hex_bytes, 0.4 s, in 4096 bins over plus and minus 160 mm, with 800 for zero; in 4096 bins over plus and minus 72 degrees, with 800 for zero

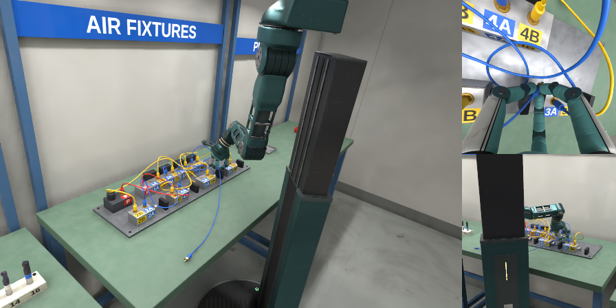R 8 665 1308, -6 91 41, 79 -20 58, 9, tips 0 -14 152, 9 5 150, -13 7 152. Base. Camera 730, 5 41 91, 99 -12 0

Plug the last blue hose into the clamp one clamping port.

7D27EB81E800800800F4E8007FE80F8008008007FC80F804800800800
